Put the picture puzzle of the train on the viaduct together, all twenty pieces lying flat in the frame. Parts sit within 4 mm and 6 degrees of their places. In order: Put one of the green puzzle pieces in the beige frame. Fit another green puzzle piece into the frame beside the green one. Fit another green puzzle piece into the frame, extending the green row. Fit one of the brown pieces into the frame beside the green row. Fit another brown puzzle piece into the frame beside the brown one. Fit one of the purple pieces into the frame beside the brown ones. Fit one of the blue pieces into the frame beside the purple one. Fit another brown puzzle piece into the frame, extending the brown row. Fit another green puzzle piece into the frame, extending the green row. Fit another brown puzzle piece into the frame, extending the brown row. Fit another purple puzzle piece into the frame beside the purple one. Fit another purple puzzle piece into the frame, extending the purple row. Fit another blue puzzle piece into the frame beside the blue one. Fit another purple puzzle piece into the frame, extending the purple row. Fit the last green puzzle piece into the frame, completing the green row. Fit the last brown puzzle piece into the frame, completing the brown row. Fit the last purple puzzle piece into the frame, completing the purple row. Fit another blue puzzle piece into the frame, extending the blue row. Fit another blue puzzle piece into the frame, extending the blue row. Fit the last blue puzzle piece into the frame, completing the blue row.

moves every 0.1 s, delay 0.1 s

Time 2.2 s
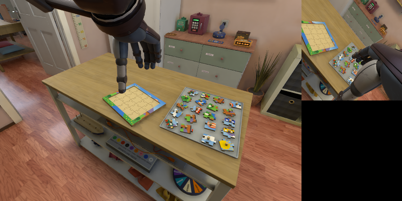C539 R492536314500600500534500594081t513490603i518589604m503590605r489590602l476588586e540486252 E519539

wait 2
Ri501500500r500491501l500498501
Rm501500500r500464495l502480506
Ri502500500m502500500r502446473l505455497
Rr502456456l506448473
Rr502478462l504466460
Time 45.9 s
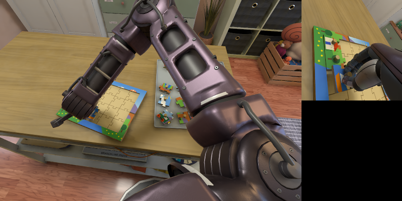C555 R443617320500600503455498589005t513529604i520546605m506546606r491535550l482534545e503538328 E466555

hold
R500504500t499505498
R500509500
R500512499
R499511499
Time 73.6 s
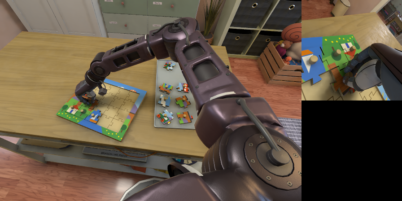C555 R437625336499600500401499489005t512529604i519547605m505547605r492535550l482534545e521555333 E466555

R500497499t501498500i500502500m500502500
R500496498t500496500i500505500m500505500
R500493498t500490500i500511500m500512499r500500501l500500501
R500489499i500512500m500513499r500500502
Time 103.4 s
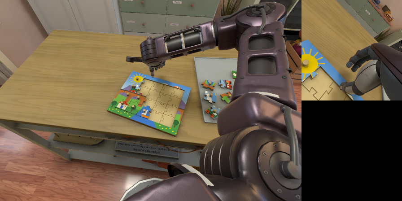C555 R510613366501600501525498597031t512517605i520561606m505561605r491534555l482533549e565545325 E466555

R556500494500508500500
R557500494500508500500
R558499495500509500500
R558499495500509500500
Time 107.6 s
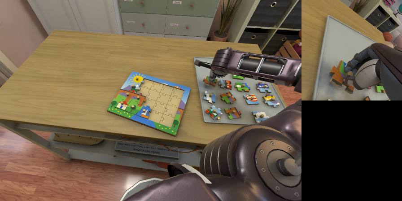C555 R568620361500600500554500584005t512531604i520547605m505549605r492535551l482534546e598555292 E466555

hold
hold
hold
R499498500500498500500
R498496499500496500500
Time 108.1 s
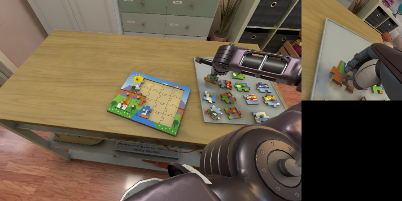C555 R568617361500600500554500584005t512531604i520547605m505549605r492535551l482534546e598555291 E466555

R496494498500492500500
R493493497500489500500
R489493496500484500500
R485495495500481500500
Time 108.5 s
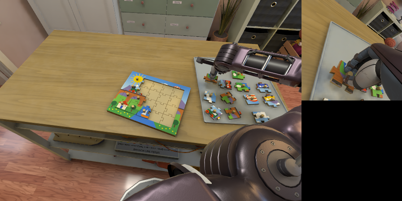C555 R566615360500600500543500590005t512531604i520547605m505549605r492535551l482534546e600555288 E466555

R484496494500479500500
R483496494500479500500
R483497494500479500500
R483498494500479500500
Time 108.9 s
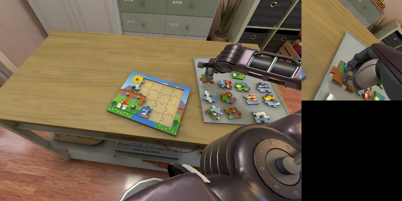C555 R560613358501600500515500599005t512531604i520547605m505549605r492535551l482534546e601554285 E466555

R483498493500479500500
R483498493500479500500
R482499494500479500500
R482499494500479501500
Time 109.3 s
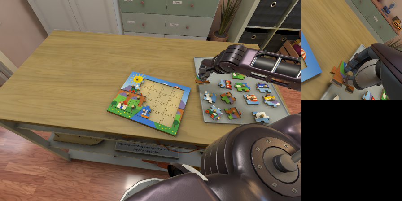C555 R554613356501600500489500599005t512531604i520547605m505549605r492535551l482534546e601554284 E466555

R482499494500479501500
R483500494500479500500
R483500494500479500500
R483500494500479500500
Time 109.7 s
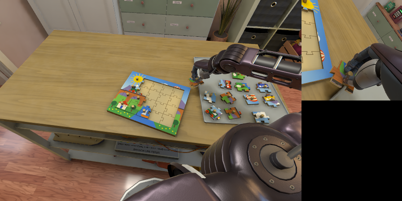C555 R548613354500600500460500592005t512531604i520547605m505549605r492535551l482534546e601552285 E466555

R483500493500479500500
R482500493500479500500e497502506
R482499494500479500500
R483499494500479500500
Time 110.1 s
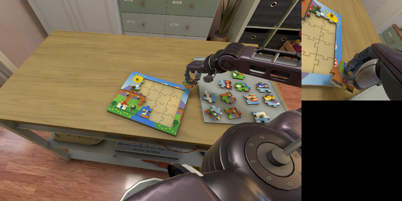C555 R541613351500600500435500576005t512531604i520547605m505549605r492535551l482534546e600552287 E466555

R483500494500479500500
R483500494500479500500
R483500494500479500500
R483500493500479500500
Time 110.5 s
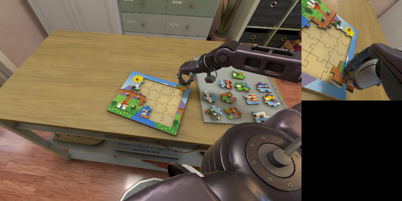C555 R533613349500600500414500551005t512531604i520547605m505549605r492535551l482534546e598552292 E466555

R482499493500478500500
R483499494500479500500
R482499494500479500500
R483500493500479500500
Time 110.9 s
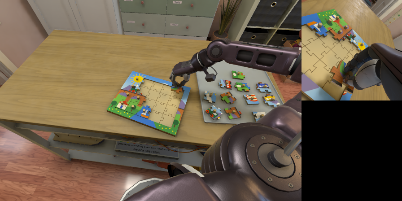C555 R528613347500600500404500527005t512531604i520547605m505549605r492535551l482534546e595552297 E466555

R483500493500479500500
R483500494500479500500
R482500494500479500500
R483500494500479500500
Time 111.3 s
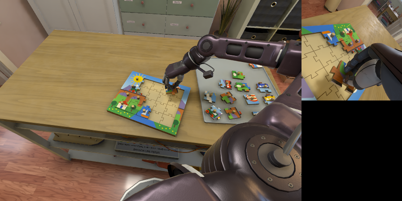C555 R521613344499600500400499498005t512531604i520547605m505549605r492535551l482534546e590552304 E466555

R483500493500479500500
R483500493500479500500
R483500493500479500500
R483500494500479500500e481498518
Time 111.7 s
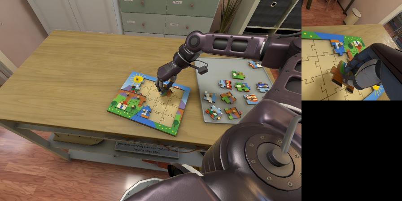C555 R514613342499600500405499469005t512531604i520547605m505549605r492535551l482534546e584552311 E466555

R483501493500479500500e479497518
R483501494500479500500
R483502493500479500500
R483503493500479500500
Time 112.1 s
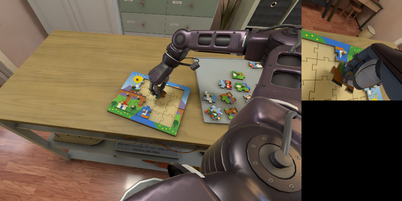C555 R508614340499600500418499442005t512531604i520547605m505549605r492535551l482534546e576552318 E466555

R484504493500479500500
R485505494500480500500
R487506495501482500500
R491507496501485500500
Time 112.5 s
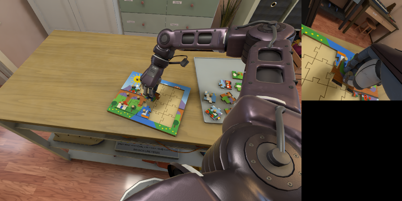C555 R501615338499600499438499421005t512531604i520547605m505549605r492535551l482534546e567553324 E466555

R495505497500490500500
R498504498500494500500
R499502499
hold
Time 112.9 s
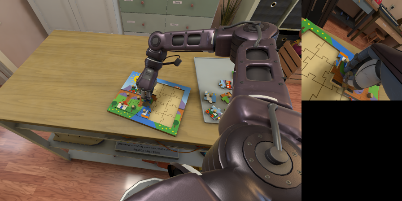C555 R499618337499600499452499412005t512531604i520547605m505549605r492535551l482534546e561554327 E466555

hold
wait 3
R501499498
hold
hold
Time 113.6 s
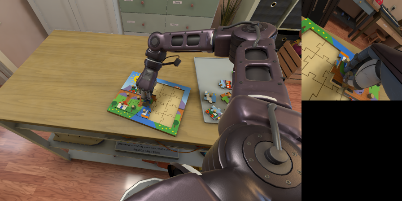C555 R499618337499600500452499412005t512531604i520547605m505549605r492535551l482534546e561554327 E466555

hold
R500504499499499500500
R501509500499498501500e496501502
R500511500499499501500
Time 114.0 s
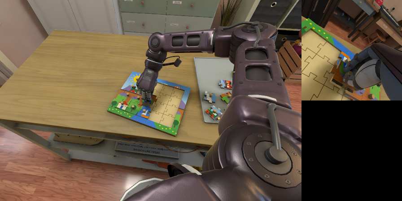C555 R499619336499600499453498412005t512531604i520547605m505549605r492535551l482534546e561554327 E466555

R500510500
R500508499500500500500
R500506499
R499505499
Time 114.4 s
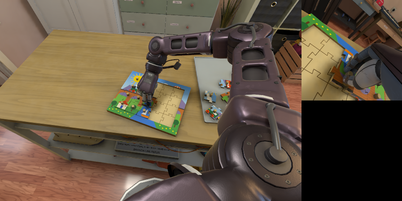C555 R499623337498600498454497411005t512531604i520547605m505549605r492535551l482534546e560555327 E466555

R499505499
R499504499
R499504499500501500500
hold
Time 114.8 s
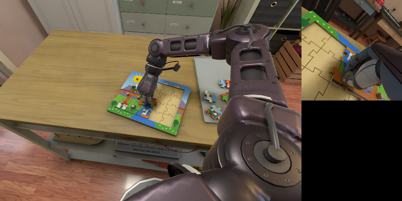C555 R499625337498600498454498411005t512531604i520547605m505549605r492535551l482534546e559556327 E466555

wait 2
Rt500502500i500499500
R499499499t501500500i500500501m500499500
R499497499t500498500i500502500m500502500
R499496499t500496500i500504500m500505500
R500493499t500489500i501512499m500511500r500500501l500500501
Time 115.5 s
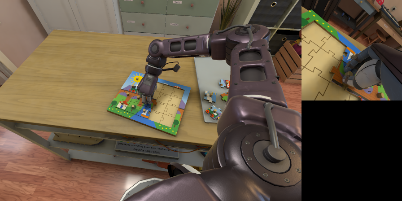C555 R499625337498600498453497412007t513530605i520548606m505550606r492535551l482534546e559556327 E466555

R500490499500501500500t500489500i500512500m500510500r500499502l500499502
R501486499500504500500r500499503
R503483499500507500500l501499502
R509482500500512500500i500501500r500500502
